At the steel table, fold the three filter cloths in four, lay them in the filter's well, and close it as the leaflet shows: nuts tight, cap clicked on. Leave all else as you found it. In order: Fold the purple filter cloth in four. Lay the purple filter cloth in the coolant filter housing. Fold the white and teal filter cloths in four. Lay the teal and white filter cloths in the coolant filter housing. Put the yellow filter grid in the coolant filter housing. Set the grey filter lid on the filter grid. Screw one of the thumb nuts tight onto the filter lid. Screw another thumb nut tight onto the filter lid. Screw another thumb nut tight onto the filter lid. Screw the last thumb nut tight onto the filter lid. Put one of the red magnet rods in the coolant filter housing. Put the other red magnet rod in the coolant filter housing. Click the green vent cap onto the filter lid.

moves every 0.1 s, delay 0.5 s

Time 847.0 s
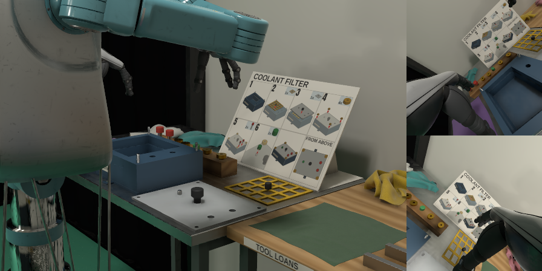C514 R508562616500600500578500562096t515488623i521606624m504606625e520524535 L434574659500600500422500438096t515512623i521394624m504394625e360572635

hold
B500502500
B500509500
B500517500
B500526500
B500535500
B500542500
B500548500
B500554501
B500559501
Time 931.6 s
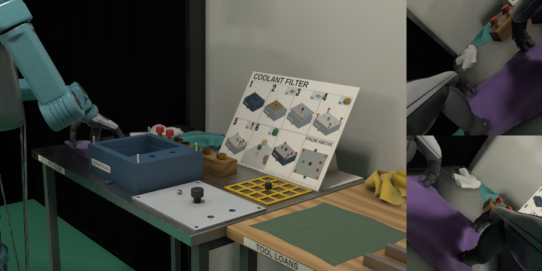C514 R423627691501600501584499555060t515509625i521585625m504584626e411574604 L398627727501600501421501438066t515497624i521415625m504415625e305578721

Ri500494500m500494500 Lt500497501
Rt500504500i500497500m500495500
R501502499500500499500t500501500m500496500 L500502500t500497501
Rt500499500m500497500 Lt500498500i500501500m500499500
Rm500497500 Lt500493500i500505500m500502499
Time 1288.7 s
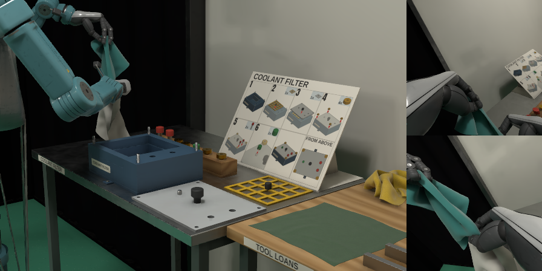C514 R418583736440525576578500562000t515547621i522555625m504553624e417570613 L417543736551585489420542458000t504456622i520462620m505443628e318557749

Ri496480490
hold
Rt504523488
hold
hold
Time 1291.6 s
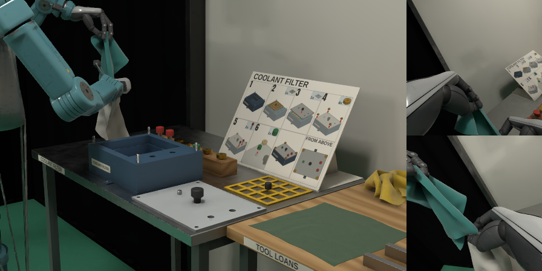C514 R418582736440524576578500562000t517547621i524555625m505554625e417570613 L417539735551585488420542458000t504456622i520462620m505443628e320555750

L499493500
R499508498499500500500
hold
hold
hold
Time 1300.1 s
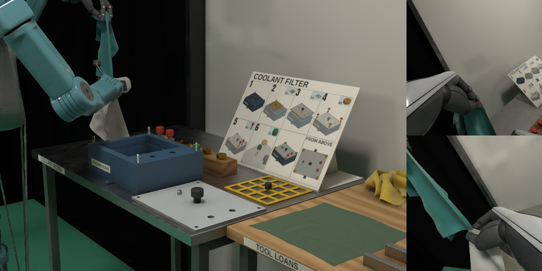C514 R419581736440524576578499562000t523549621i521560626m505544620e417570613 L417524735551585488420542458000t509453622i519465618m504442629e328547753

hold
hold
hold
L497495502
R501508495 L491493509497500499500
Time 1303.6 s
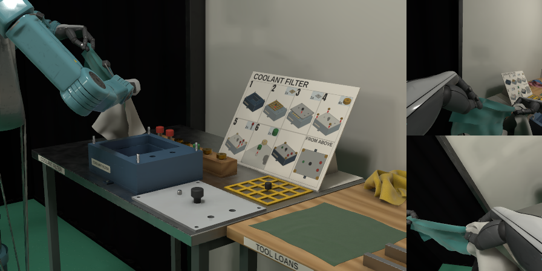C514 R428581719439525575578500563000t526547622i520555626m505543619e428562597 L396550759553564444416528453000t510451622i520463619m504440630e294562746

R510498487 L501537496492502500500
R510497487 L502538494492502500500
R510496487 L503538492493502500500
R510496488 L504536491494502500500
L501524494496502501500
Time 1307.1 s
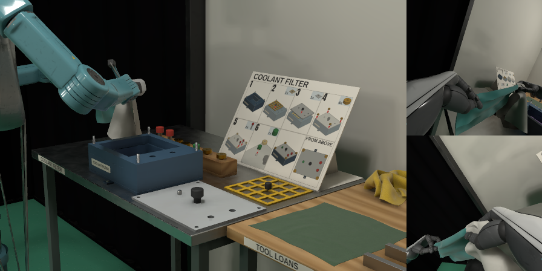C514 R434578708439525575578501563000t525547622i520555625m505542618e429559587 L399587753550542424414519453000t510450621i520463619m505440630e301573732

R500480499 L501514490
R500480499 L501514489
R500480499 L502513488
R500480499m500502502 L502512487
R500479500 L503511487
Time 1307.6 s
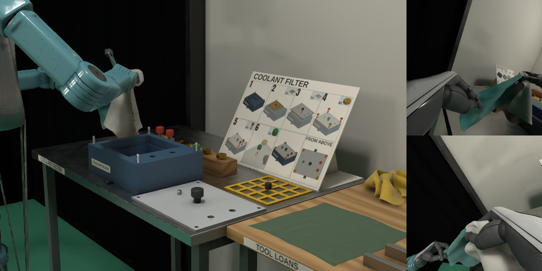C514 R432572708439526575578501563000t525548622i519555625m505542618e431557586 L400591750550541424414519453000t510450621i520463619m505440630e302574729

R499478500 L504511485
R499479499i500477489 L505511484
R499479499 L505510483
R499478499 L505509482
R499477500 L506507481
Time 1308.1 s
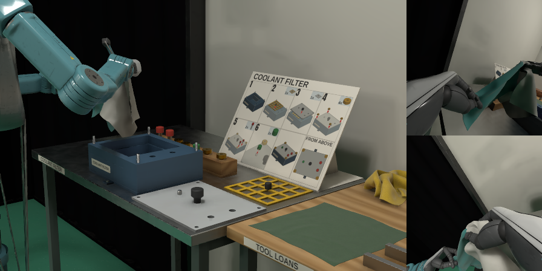C514 R431564709439526575578501563000t525548622i519555625m505541618e429559586 L403594745551541424414519453000t510450621i520463619m505439630e303576726

R499477500 L507506480
R498477500 L507506479
R498478500 L507505480
R499483500 L503506486
hold
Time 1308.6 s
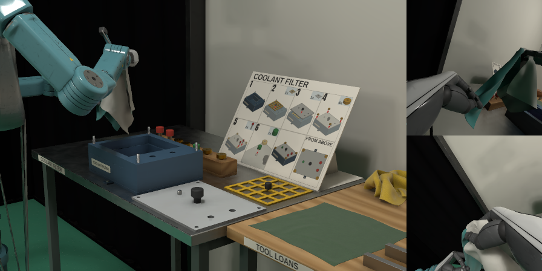C514 R429556709439526575578502562000t525548622i520555625m505541619e429560588 L408596736551541424414519453000t511449621i520463619m505439630e305577722

hold
hold
hold
R502490499
hold
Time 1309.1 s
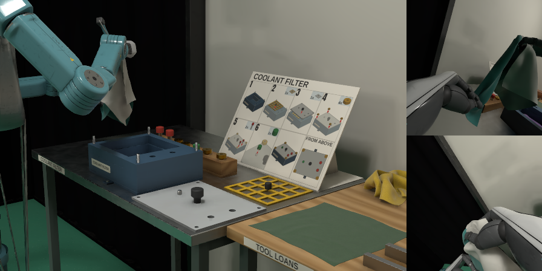C514 R427550710440527575578502562000t525548622i520555625m505541619e429560590 L413594729551541425414520453000t511449621i520463619m505439630e306578718

hold
hold
hold
hold
hold
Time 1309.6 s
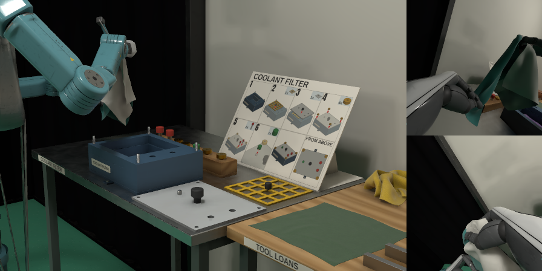C514 R427549710440527575578502562000t525548622i520555625m505541619e429560590 L413594729551541425414520453000t511449621i520463619m505439630e306578718

hold
hold
hold
hold
hold
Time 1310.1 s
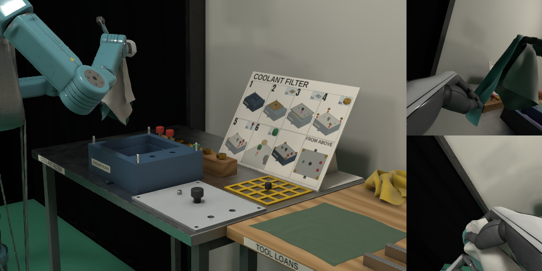C514 R427549710440527575578502562000t525548622i520555625m505541619e429560590 L413594729551541425414520453000t511449621i520463619m505439630e306578718

hold
hold
L496500499
L494492500t507482491
L494495500t506489495i500498501m500516492
L496502498499501502500t505504500i501488504m500508494
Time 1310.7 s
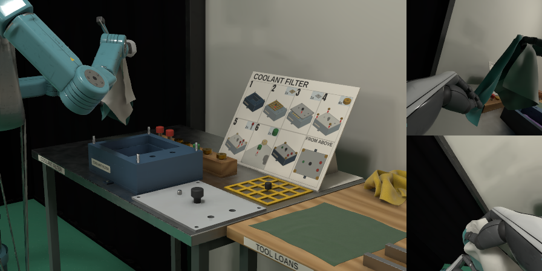C514 R427549710440527575578502562000t525548622i520555625m505541619e429560590 L413594729551541425414520453000t511449621i520463619m505439630e306578718

Lt505514503i501481506m500503496
Lt505517504m500503496
Lt506519505i501482506m500504496
Ri499474488 Lt508518505m500504497
Rm500499500 Lt505509502i501492502
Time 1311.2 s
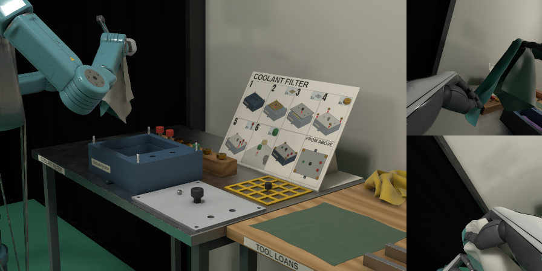C514 R427548710440526575578501562000t526548622i520555625m505541619e429560590 L412590730551542425414519453000t510449621i520462619m504439630e305578720

Lt500503500i501492501m500500498
Li500491501m500498499
Rt498523487 Li500492501m499497500
L500500500t499499499i500494500m499497500
Lt499502500i500494500m500495500
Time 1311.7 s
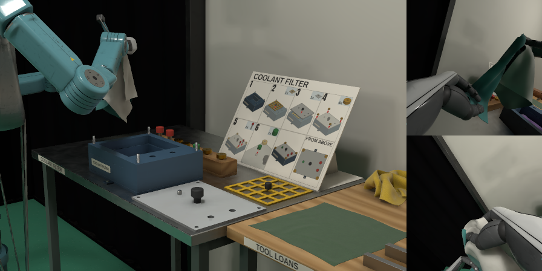C514 R428547709440525576578500562000t522549621i520559627m505543620e429560589 L411591730550542424414518453010t517468625i521444625m504441625e305578720

R500500499 Lt499503500i499494500m500494500
L500500501
Lt500502500i499498500m500499501
Lt500504500i500497499m501497501
Lt500504500m501497501
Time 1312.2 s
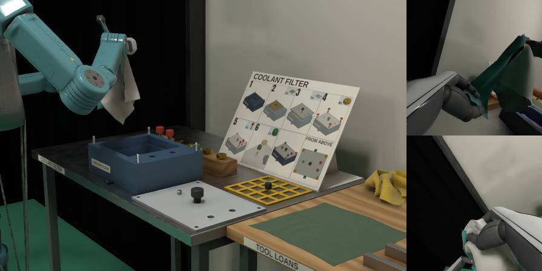C514 R428547710440524576578500562000t520549621i520558627m505542620e429560589 L411591730550542424413518453017t516469624i522435626m504438624e304578720

Lt500504500m501496501
Li500499500
Lt500504500i500497500m500495500
L499499500t500504500i500497500m500495500
hold
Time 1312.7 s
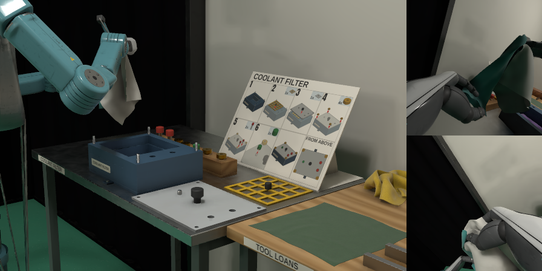C514 R428547709440525576578500562000t520548621i520557626m505543620e429560589 L411591730550542424413518453027t515473624i521429625m504432625e304578720

hold
Li500500501
L500500501i500501501m500500499
hold
L499500501i500502500m500501499
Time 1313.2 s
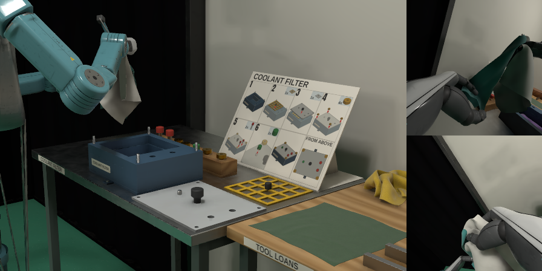C514 R428547709440525576578500562000t520549621i520557626m505542620e429560589 L411591730550542424413518453038t515478624i521425625m504425626e304578720

L498501502
L494501507499497502500i500502500m499501500
L489502513497495505500
L486502516497494506500i499502500m500501501
L486503517497494505500m500502501
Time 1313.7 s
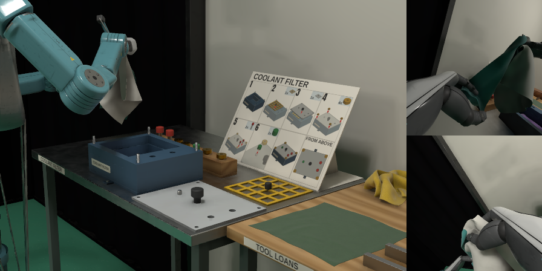C514 R428547709440525576578500562000t520549621i520557626m505542620e429560589 L411591730550542424413518453039t515479624i521425626m504425625e304578720

L487504516496494505500
L486504516496494506500i499499500
L486504517497494506500i499498499m501503499
L486505516497495506500i499497500
L492503510498497504500i499496500m501503499
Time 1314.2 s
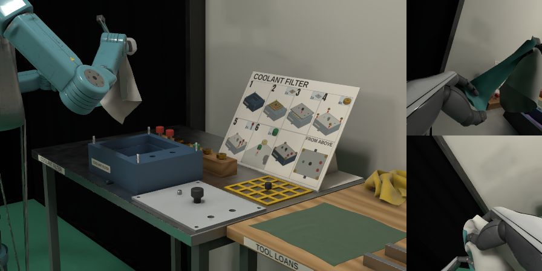C514 R427547709440525576578500562000t520549621i520557626m505543620e429560589 L406591735552542426416511447038t515479624i522428626m504425625e300578721

L497502505m500503499
L499501502500499501500i498495500m500504499
L499501501
Li498496500
Li499496501
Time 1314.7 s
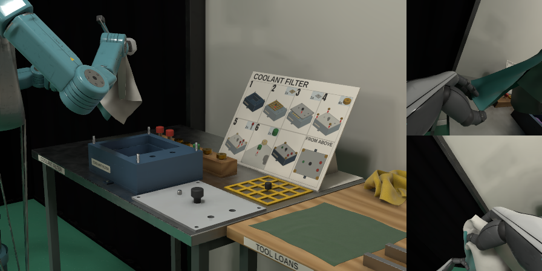C514 R427548710440525576578500562000t519549621i520557626m505542620e429560589 L399593743555543428421500439037t515479624i522430625m504425626e294576723

hold
hold
hold
hold
hold
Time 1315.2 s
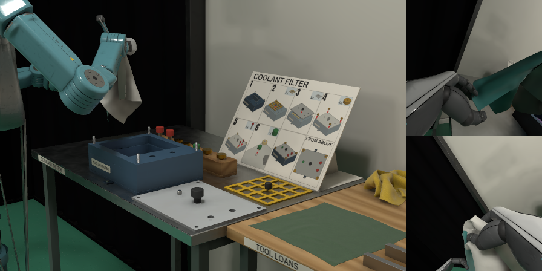C514 R427547710440525576578500562000t519549621i520557626m505543620e429560589 L399593744556543429421499438037t515479624i521427625m504427625e293576723

hold
Lm501502499
hold
hold
hold
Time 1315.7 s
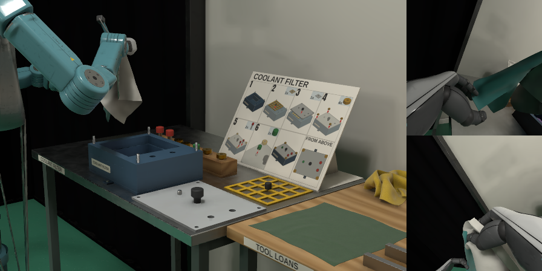C514 R427547710440525576578500562000t519549621i520557626m505543620e429560589 L399593744556543429421499438037t515479624i521426625m504427625e293576723

hold
hold
hold
Li499498500
hold
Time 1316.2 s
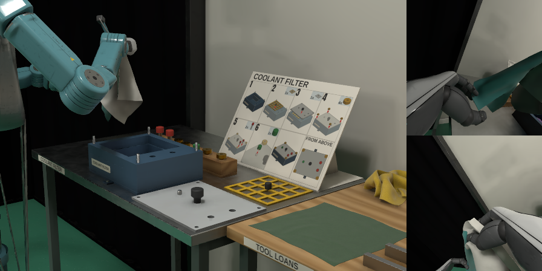C514 R427547710440525576578500562000t519549621i520557626m505543620e429560589 L399593744556543429421499438038t515479624i521426625m504427625e293576723

Lm500503499
hold
hold
hold
hold
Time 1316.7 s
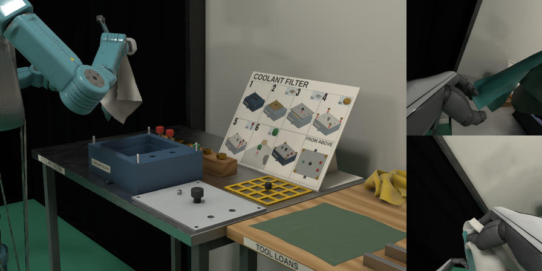C514 R427547710440525576578500562000t519549621i520557626m505543620e429560589 L399593744556543429421499438037t515479624i521427625m504427625e293576723

hold
hold
Lm500502500
hold
hold
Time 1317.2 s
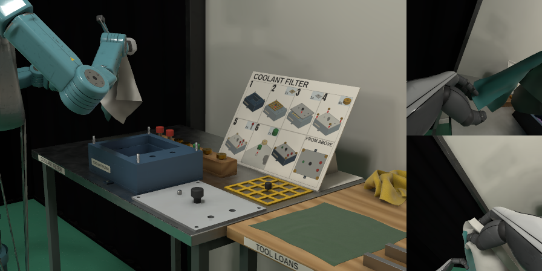C514 R427547710440525576578500562000t519549621i520557626m505543620e429560589 L399593744556543429421499438037t515479624i521427625m504427625e293576723

hold
hold
hold
hold
hold
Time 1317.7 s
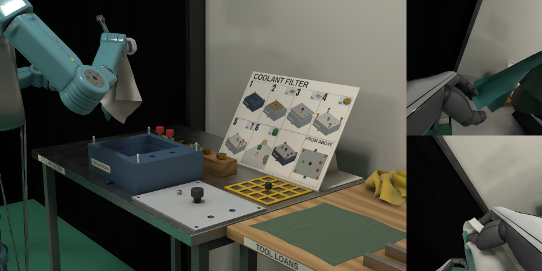C514 R427547710440525576578500562000t519549621i520557626m505543620e429560589 L399593744556543429421499438037t515479624i521427625m504427625e293576723

L496500504t500501500i499496500m500500499
L492498508t500502500i499495500m500499499
L490497510i499494500
L489497511t500503500i499494501m500499500
L489497511
L490498510i498495500
L493500507
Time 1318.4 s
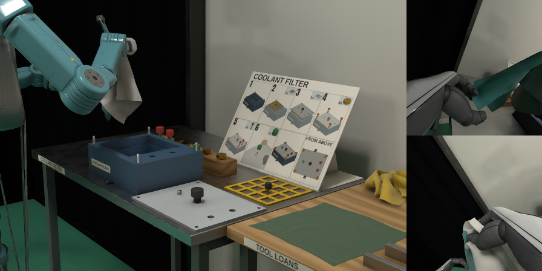C514 R428547709440525576578500562000t519549621i520557626m505543620e429560589 L399593744556543429421499438037t515479624i521427625m504427625e293576723

Li499500500
L500500500i501503500
hold
Lm500499500
Li500501500
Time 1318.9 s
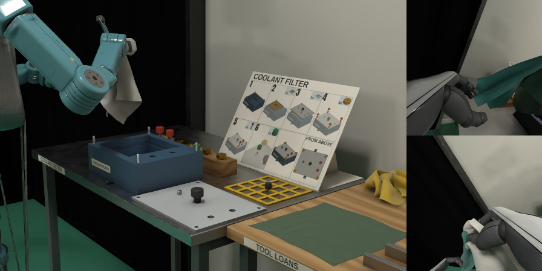C514 R427547710440525576578500562000t519549621i520557626m505543620e429560590 L393591749555543429421499438045t515482624i521422626m504423625e290575726

hold
Li500501500
hold
hold
hold
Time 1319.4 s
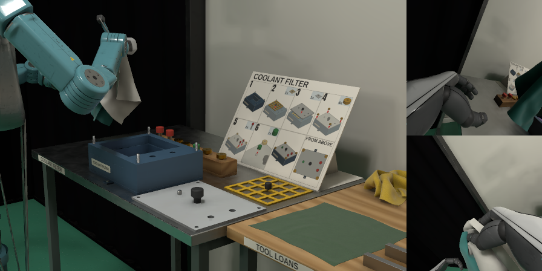C514 R428547709440525576578500562000t519549621i520557626m505543620e429560589 L393591750556543429422499438044t515483624i521423626m504424625e289574726

hold
hold
hold
hold
hold
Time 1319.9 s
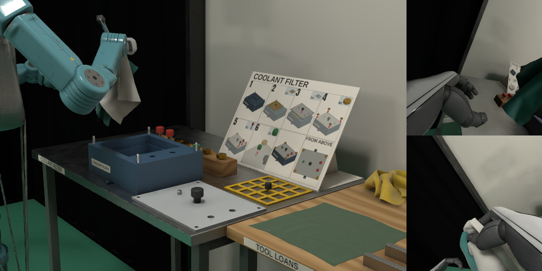C514 R428547709440525576578500562000t519549621i520557626m505543620e429560589 L393591750555543429422499438044t515483624i521424626m504423625e289574726

hold
hold
hold
hold
hold
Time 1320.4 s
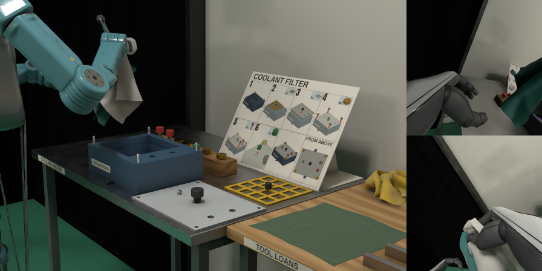C514 R428547709440525576578500562000t519549621i520557626m505543620e429560589 L393591750555543429422499438044t515483624i521424626m504423625e289574726

hold
hold
hold
hold
hold
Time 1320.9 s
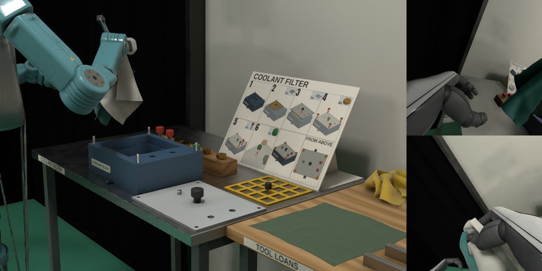C514 R428547709440525576578500562000t519549621i520557626m505543620e429560589 L393591750555543429422499438044t515483624i521424626m504423625e289574726

hold
hold
hold
hold
hold
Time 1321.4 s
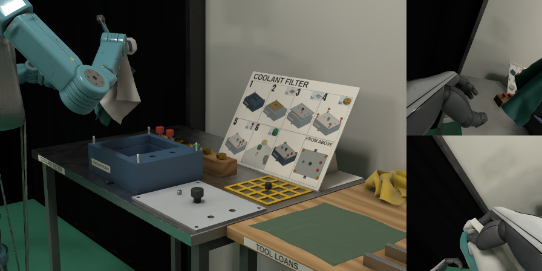C514 R428547709440525576578500562000t519549621i520557626m505543620e429560589 L393591750555543429422499438044t515483624i521424626m504423625e289574726

hold
hold
hold
hold
hold
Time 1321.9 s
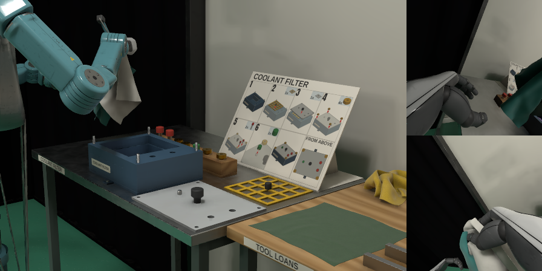C514 R428547709440525576578500562000t519549621i520557626m505543620e429560589 L393591750555543429422499438044t515483624i521424626m504423625e289574726

hold
hold
hold
hold
hold
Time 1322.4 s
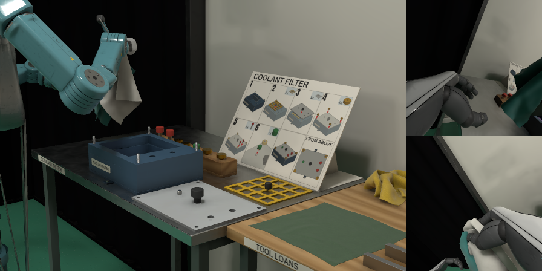C514 R428547709440525576578500562000t519549621i520557626m505543620e429560589 L393591750555543429422499438044t515483624i521424626m504423625e289574726

hold
hold
hold
hold
hold
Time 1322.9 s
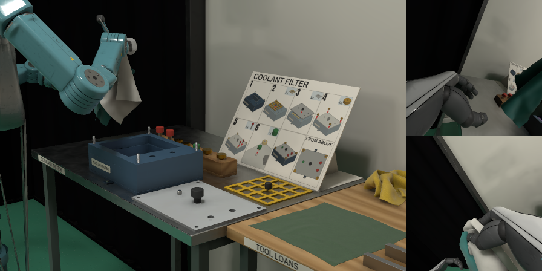C514 R428547709440525576578500562000t519549621i520557626m505543620e429560589 L393591750555543429422499438044t515483624i521424626m504423625e289574726

hold
hold
hold
hold
hold
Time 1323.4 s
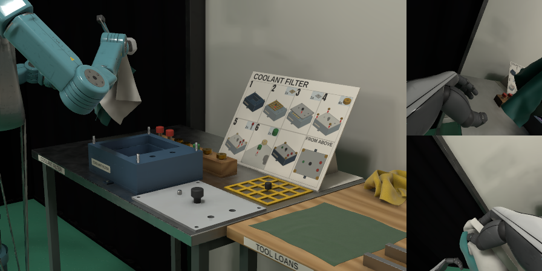C514 R428547709440525576578500562000t519549621i520557626m505543620e429560589 L393591750555543429422499438044t515483624i521424626m504423625e289574726

hold
L506499499500506500500t501501500i500499500m500499500
L513498498500512500500t501503500i500497500m500498500
L517497498499515500500
L516497498499515500500m500498500
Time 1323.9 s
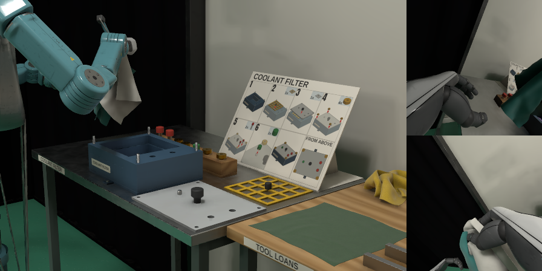C514 R428547709440525576578500562000t519549621i520557626m505543620e429560589 L393591750555543429422499438044t515483624i521424626m504423625e289574726

L515497497500515500500t500502500i500498500m500498500
L516497497500515500500t500502500i500498500m500497500
L516497498500515500500t500503500i500498500
L516497498500515500500i500498500
L516498497500514500500t500503500i500498500m500498500
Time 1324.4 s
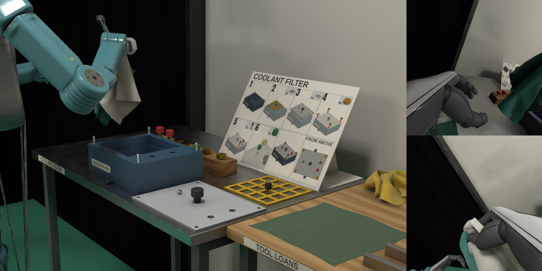C514 R428547709440525576578500562000t519549621i520557626m505543620e429560589 L397590749545543421414498450048t515485624i521422626m504422625e297573732

L516497497501514500500i500497500
L516497497501515500500t500502500m500497500
R500500500 L515497497500514500500
L510498498500508501500t500501500
L503500499501503501500
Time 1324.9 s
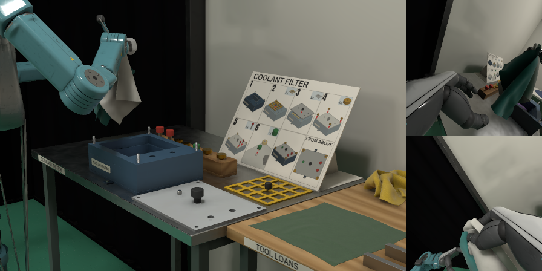C514 R428547709440525576578500562000t519549621i520557626m505543620e429560589 L404588747521542412403499476054t515488624i521419626m504419625e315566740

hold
hold
hold
hold
hold
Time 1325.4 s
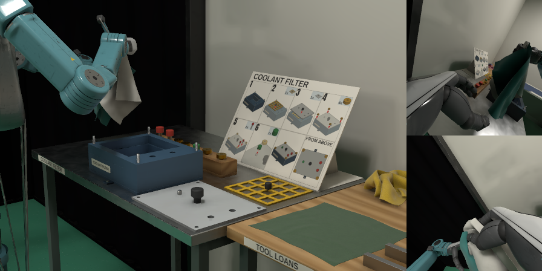C514 R428547709440525576578500562000t519549621i520557626m505543620e429560589 L411587746501542409400499499059t515490624i521416626m504416625e335553745

hold
hold
L501500500
hold
hold
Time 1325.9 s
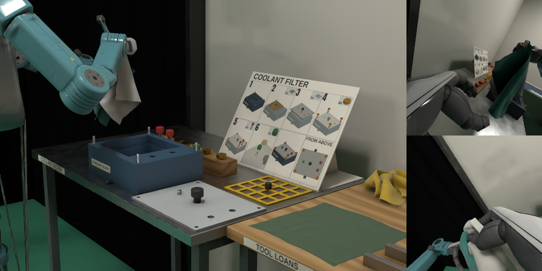C514 R428547709440525576578500562000t519549621i520557626m505543620e429560589 L411587746500543409400498500059t515490624i521416626m504416625e335553745

hold
hold
hold
hold
hold
